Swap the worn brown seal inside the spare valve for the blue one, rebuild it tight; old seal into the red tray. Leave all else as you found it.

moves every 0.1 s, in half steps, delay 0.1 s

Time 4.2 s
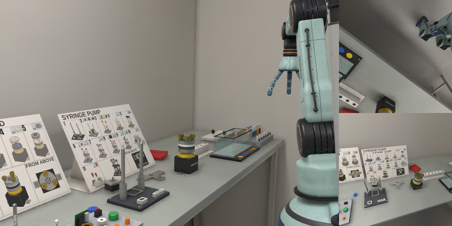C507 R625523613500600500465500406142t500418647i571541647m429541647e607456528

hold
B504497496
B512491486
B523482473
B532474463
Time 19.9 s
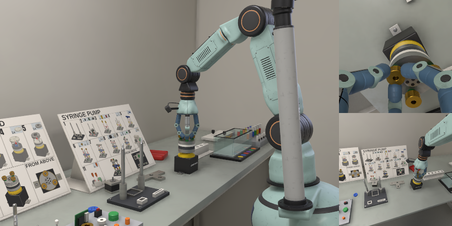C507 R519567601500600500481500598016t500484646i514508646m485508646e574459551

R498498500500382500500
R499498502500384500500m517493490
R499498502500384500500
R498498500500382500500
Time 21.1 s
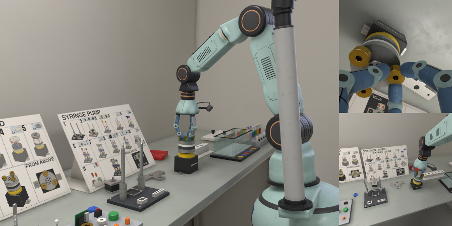C507 R520567601500600500470500405016t500484646i515507646m486508646e574459551

R498498499500382500500
R498498499500392500500t500510496i487495494m512494494
R498498499500430502500t500503499i496498498m504498498
R498498499500472502500t500499500i501500500m499500500
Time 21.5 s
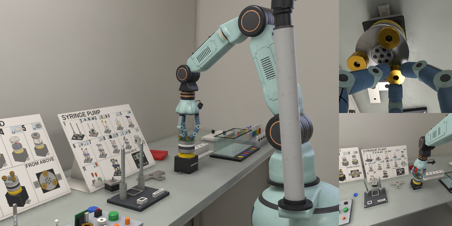C507 R519567601500600500549500413017t500484646i515508647m486508646e574459551

R500500498500494500500t500497500i502501500m497501500
Rt500497500i502501500m497502500
hold
R500500500m500501500
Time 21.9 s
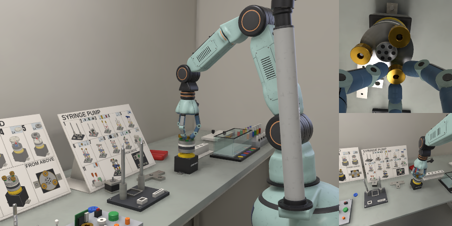C507 R519567601500600500554500416023t500481647i518509647m483509646e574459551

R500500500500508500500
R500500500500550500500i501501500
R500500500500594500500t500499500i501501499m499500500
R500500500500612500500
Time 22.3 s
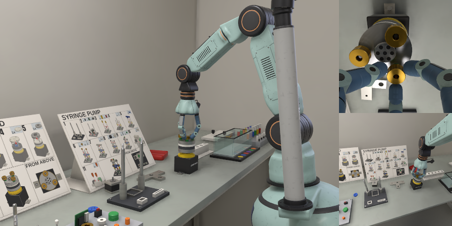C507 R519567601500600500531500405024t500480647i518509647m483510646e574459551

R500500500500618500500
R500500500500618500500i500501500
R500500500498616500500
R500500500498616500500
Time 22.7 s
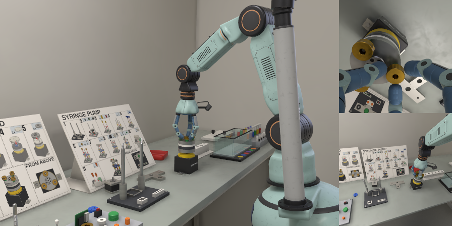C507 R519567601500600500446500416026t500479647i519510646m482510646e574459551

R500500500500616500500
R500500500500616500500
R500500500500616500500
R500500500500618500500
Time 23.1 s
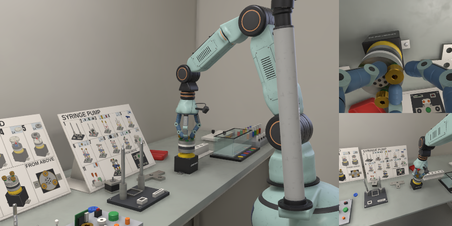C507 R519567601500600500401500488026t500479647i519511646m482510646e575459551

R500500500498616500500
R500500500498618500500
R500500500500618500500
R500500500500618500500
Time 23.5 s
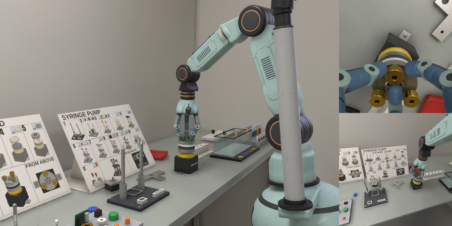C507 R519567601500600500428500569026t500479647i519511646m482510646e574459551

R500500500500616500500
R500500500500616500500
R500500500500616500500
R500500500500616500500
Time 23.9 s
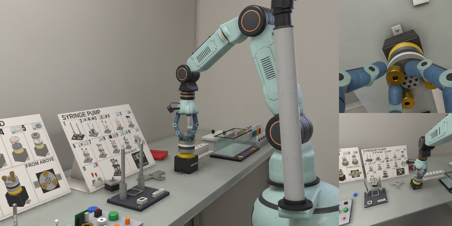C507 R519567601500600500507500600026t500479647i519511646m482510646e574459551

R500500500500618500500
R500500500500616500500
R500500500500616502500
R500500500500616502500
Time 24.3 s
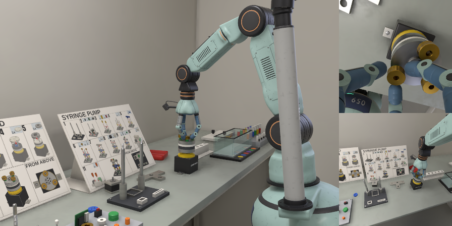C507 R519567601500600500582500557026t500479647i519511646m482510646e574459551

R500500500500616500500
R500500500500616498500
R500500500500608500500t500505500i496498500m504498500
R500500500500570500500
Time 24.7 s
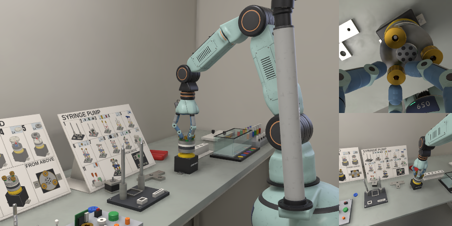C507 R519567601500600500597500475026t500479647i519511646m482510646e574459551

R500498500500528500500t500505500i496498500
R500500500500506500500t500503500i500501500m499500500
Rt500505497i494496497m506496497
R500500500t500509495i487493493m512493493
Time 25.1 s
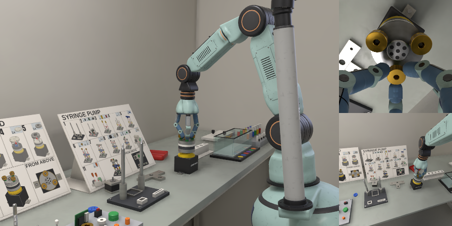C507 R519567601500600500589500454019t500484647i516509647m485509646e574459551

Rt500513493i483490490m517490490
R500498500500492500500m516491491
R500498500500450500500m515491492
R500498500500406500500i485491492
R500498500500388500500
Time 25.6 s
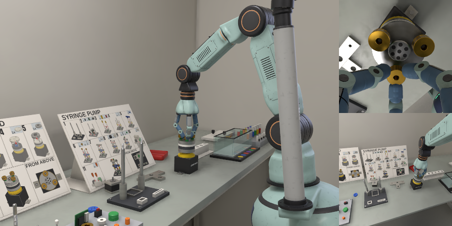C507 R519567601500600500598500478017t500485646i515509646m486508646e574459551

R500498500500384500500
R500498500500382500500
R500498500500382500500
R500498500500384500500
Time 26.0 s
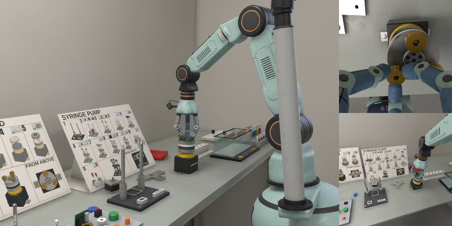C507 R519567601500600500579500561017t500485646i514509646m485508646e574459551

R500498500500384500500
R500498500500382500500
R498498500500384500500i487489492m516492491
R498498500500384500500
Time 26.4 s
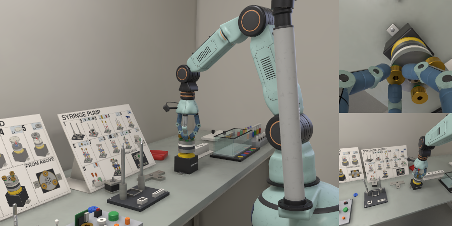C507 R519567601500600500503500600017t500485646i514509646m485508646e574459551

R498498500500384500500
R498498500500384500500
R498498500500384500500
R498498500500384500500
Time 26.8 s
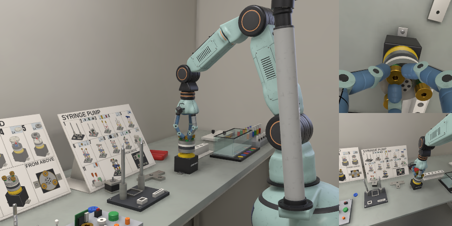C507 R519567601500600500425500566017t500484646i514509646m485508646e574459551

R498498500500382500500
R498498500500382500500
R498498500500382500500
R498498500500384500500
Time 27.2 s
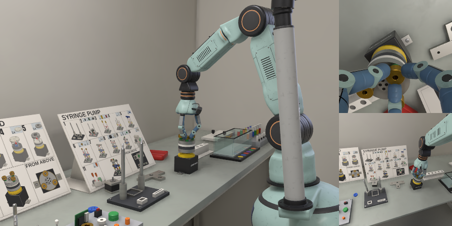C507 R520567601500600500401500484017t500484646i515508646m485507646e574459551

R498498500500384500500
R498498499500382500500
R498498499500384500500
R500498500500382500500
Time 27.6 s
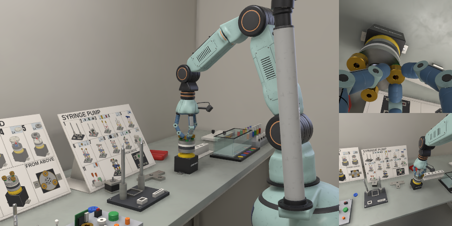C507 R519567601500600500450500414017t500484646i515508646m486508646e574459551

R500498500500382500500
R498498499500382502500
R498498500500392502500t500510495i489493494m511494494
R500498500500432500500t500503498i496497498m504498498
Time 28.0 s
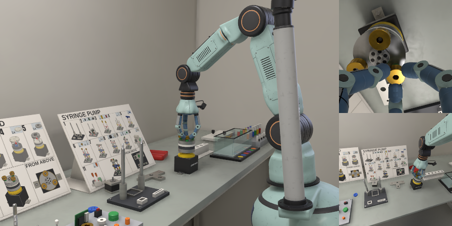C507 R519567601500600500535500406017t500484646i515508646m486508646e575459551

R500498500500472500500t500499500i501500500m499500500
Rt500497500i503501500m497501500
R500500500t500497500
hold
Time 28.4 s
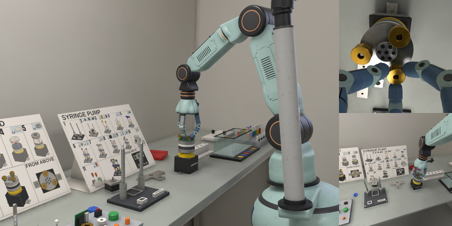C507 R519567601500600500554500416022t500482646i517510646m484509646e575459551

hold
R500500500500548500500t500499500m499501500
R500500500500598500500t500499500i500501500
R500500500500616500500t500499500
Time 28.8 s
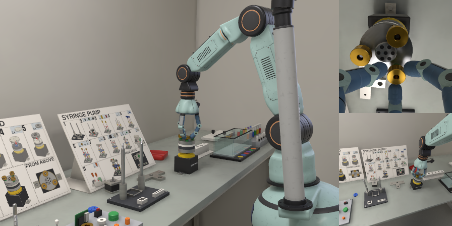C507 R519567601499600500532500405024t500480646i518510646m483510646e575459551

R500500498500618500500
R500500498500616500500
R500500500498618500500m499500500
R500500502498618500500m499500501
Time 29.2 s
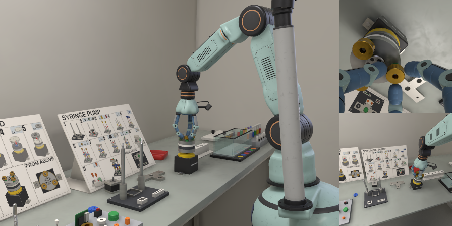C507 R519567601500600500447500415025t500479646i518511646m482510646e575459551

R500500500498616500500
R500500500500616500500
R500500500500618498500
R500500500498616500500
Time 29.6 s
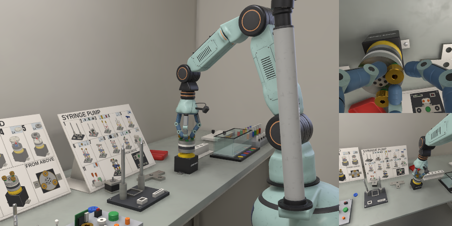C507 R519567601500600500401500487026t500479646i518511646m481510647e574459551

R500500500500616500500
R500500500500618500500
R500500500500618500500
R500500500500618500500
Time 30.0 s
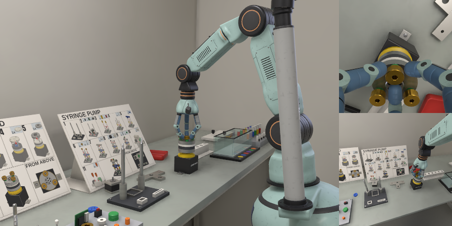C507 R519567601500600500427500568026t500479646i518511646m481510647e574459551

R500500500500618500500
R500500500500618502500
R500500500500616502500
R500500500498616500500
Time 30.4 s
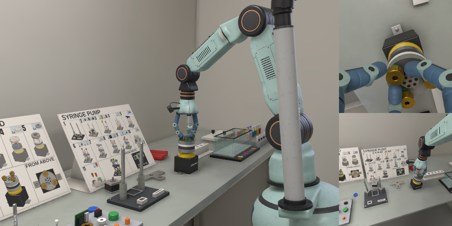C507 R519567601500600500508500600026t500479646i518511646m481510647e575459551

R500500500498616500500
R500500500500616500500
R500500500500616500500
R500500500500616500500
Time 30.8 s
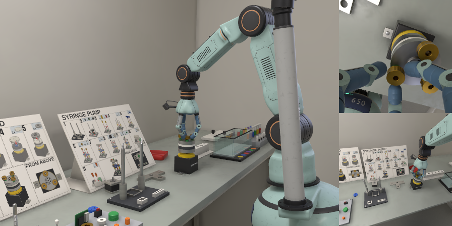C507 R519567601500600500581500558026t500479646i518511646m481510647e574459551

R500500500500618500500
R500500500500616500500
R500500500500608500500t500504500i496498500m505498500
R500500500500570500500
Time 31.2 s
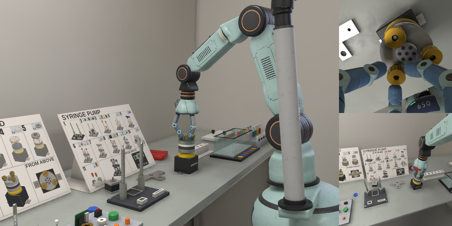C507 R519567601500600500597500474026t500479646i518511646m481510647e575459551

R500500500500528500500t500504500i496498500m505497499
Rt500504500i500499500m501499499
Rt500501500i498499499m503499499
Rt500505497i492496496m509495496
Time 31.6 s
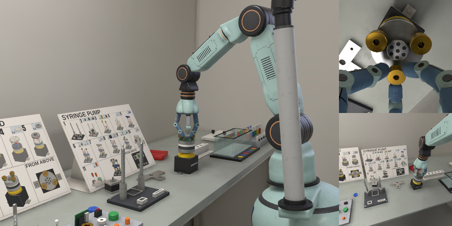C507 R519567601500600500589500454019t500483647i516509647m484509647e575459551

Rt500509495i486492492m515491492
R500500500500492500500t500512494i483490490m517490490
R500498500500452500500
R500498500500408500500
R500498500500386500500i484491491m517492491
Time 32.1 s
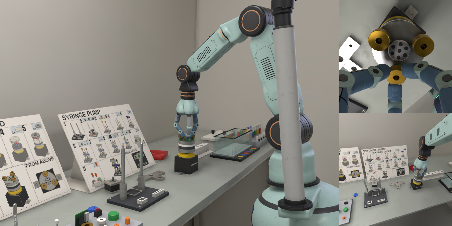C507 R519567601500600500597500477016t500485646i515508646m486507646e575459551

R500498500500382500500
R500498500500382500500m517493491
R498496500500382500500
R498496500500382500500
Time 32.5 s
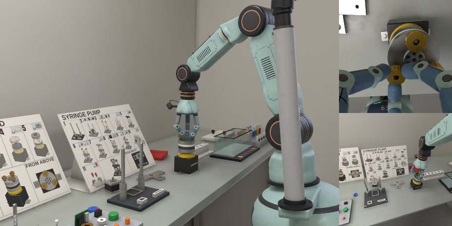C507 R519567601500600499579500561016t500485646i514509646m486507646e574459551

R499496502500384502500
R499496502500384502500
R498496500500382500500
R498496500502382500500
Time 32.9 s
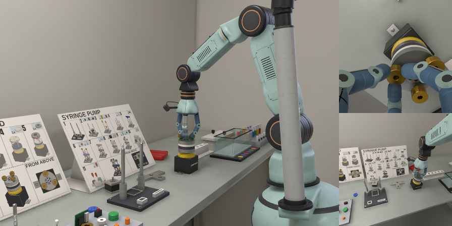C507 R520567601500600499504501600016t500485646i514509646m485507646e574459551

R498496500500382502500
R498496500500382502500m518494490
R498496500500380500500
R496496501500380500500
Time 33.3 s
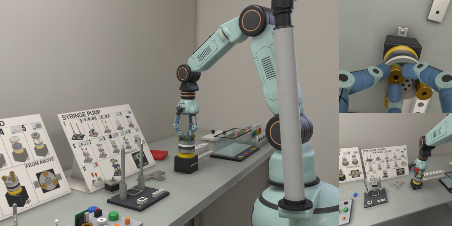C507 R520567601500600500425500566016t500484646i514508646m485507646e575459551

R496496501500382500500
R498494499500384500500
R498494499502384500500
R498494499500382502500
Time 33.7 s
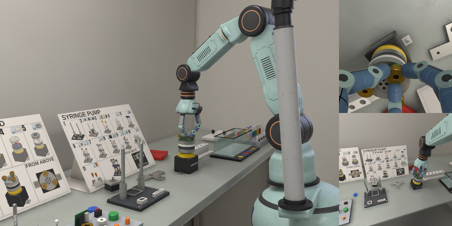C507 R520567601500600499401500483016t500484646i514508646m486507646e575459551

R498494499500382502500
R498494499500384500500t500512494i485491492m518495491
R498494499500382500500
R500494498500382500500
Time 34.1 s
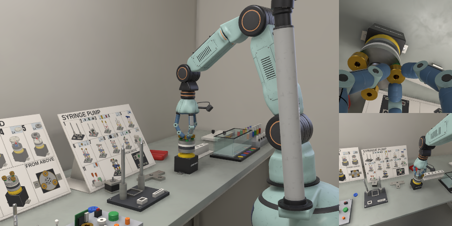C507 R519567601500600499451500413016t500484646i515508646m486508646e574459551

R500494498500384502500
R500496498500382502500i482492490m515492491
R500500500502390500500
R500500500502432500500
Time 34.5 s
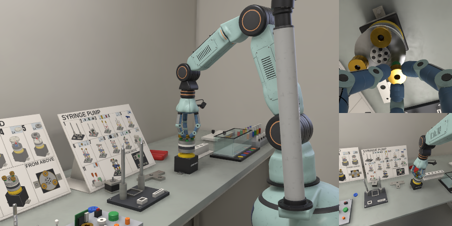C507 R519566601500600500536500407016t500485646i516508647m488509646e575459550

hold
hold
R502500500500500500500
hold
